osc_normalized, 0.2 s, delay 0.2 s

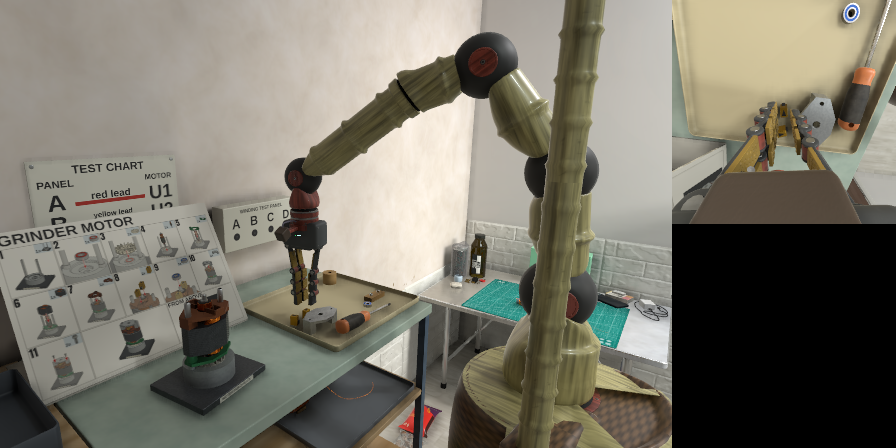R 488 239 62, -1 -1 -100, -94 -34 1, 18. Camera -244 781 440, 74 -64 -22, -65 -76 0

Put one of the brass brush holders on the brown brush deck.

[0.004, -0.003, -0.079, 0.000, 0.000, 0.000, 0.72]
